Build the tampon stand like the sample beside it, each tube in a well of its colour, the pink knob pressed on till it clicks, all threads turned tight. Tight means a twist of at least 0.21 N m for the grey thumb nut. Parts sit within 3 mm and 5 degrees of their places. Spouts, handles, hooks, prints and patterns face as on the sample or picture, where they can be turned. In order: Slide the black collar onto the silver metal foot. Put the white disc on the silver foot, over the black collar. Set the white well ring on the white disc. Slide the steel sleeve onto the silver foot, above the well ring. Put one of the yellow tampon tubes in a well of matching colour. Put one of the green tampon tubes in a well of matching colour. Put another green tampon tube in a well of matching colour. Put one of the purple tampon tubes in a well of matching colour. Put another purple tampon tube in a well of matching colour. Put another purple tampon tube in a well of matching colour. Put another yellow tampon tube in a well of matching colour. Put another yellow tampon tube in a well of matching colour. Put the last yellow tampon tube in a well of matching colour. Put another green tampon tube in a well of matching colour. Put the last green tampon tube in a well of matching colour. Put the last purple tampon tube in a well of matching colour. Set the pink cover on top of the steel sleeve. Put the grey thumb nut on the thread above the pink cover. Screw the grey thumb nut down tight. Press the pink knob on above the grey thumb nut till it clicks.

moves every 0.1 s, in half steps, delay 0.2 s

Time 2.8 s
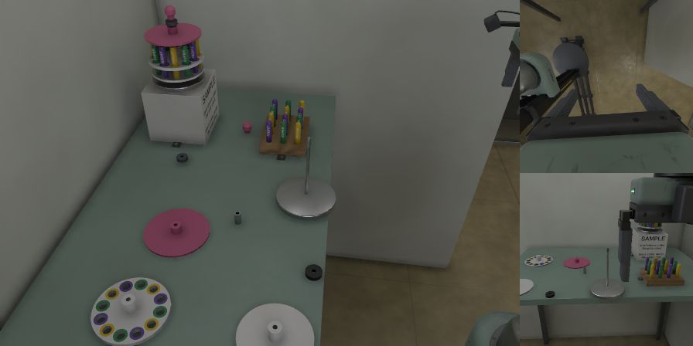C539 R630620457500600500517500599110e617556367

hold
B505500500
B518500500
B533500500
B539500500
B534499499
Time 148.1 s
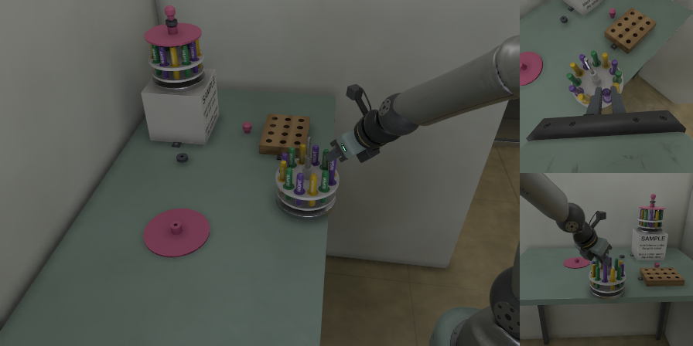C539 R538655457461576551579500561015e596555363

R500528500
R500522500
R500518500
R500512500
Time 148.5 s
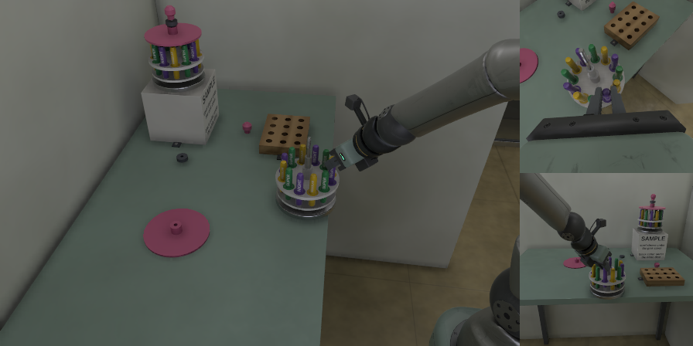C539 R538660457461576551579500561015e594556366

R500506500
hold
R500502500
hold
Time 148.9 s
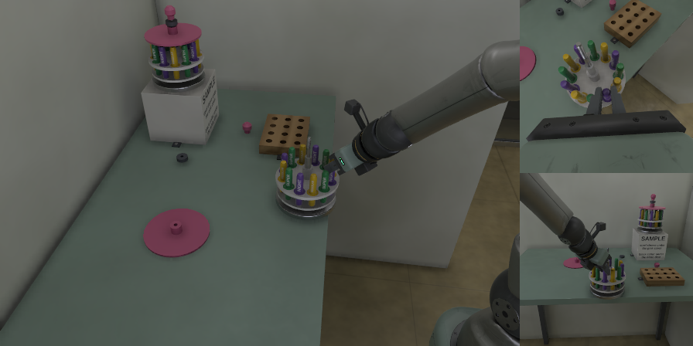C539 R538663457461576551579499562015e594556369

hold
R500500500500500500504
hold
hold
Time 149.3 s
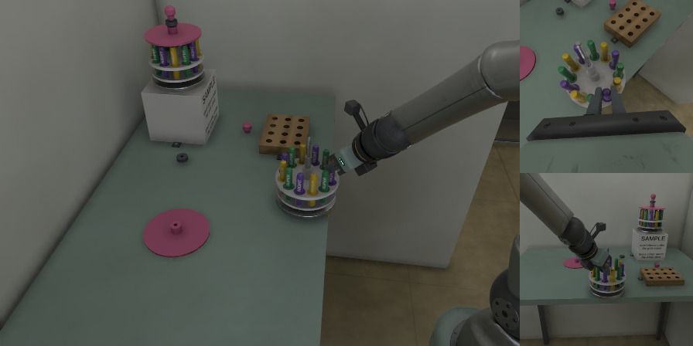C539 R538663457461576551579499561015e594556369

hold
hold
hold
hold
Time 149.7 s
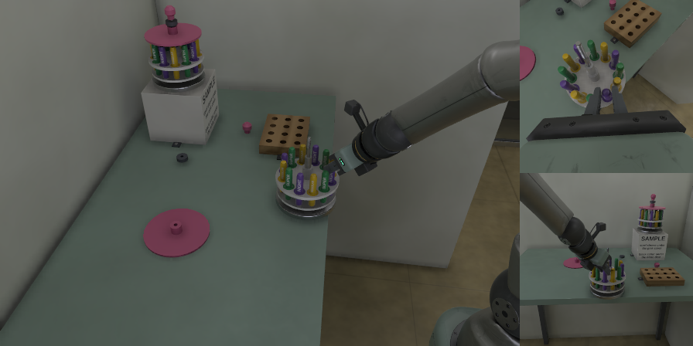C539 R538663457461576551579499561019e594556369

R500496500
R500482500
R499466498
R491456495499498498500
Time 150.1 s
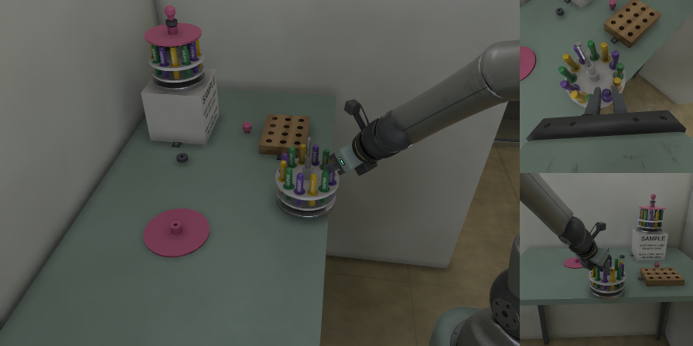C539 R538662457461576551579500562019e594556369

R481454489496496498500
R476454488498494497529
R453462479496492495500
R423476466496490495500
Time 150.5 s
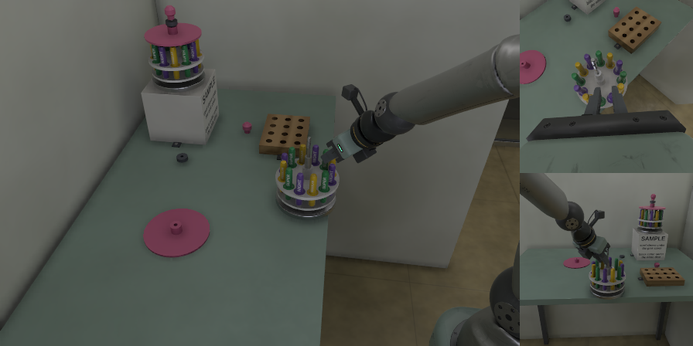C539 R535653455460577549577500563019e596555363

R404492461495488494500
R398504463495488494500
R396512467493488495500
R394518468493488495500
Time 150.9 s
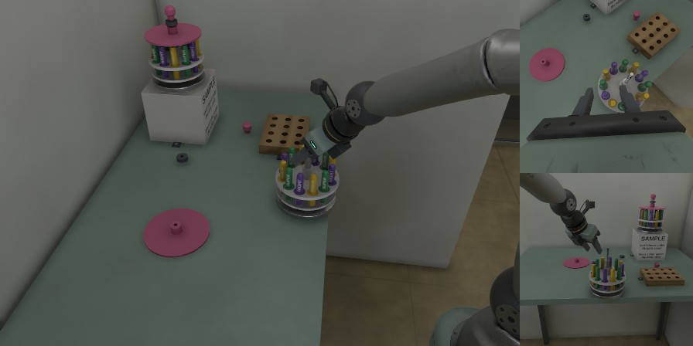C539 R518648448460581544572498569048e594556362

R397522472496488495500
R396524474496488495500
R396526477493488495500
R396528480493488495500
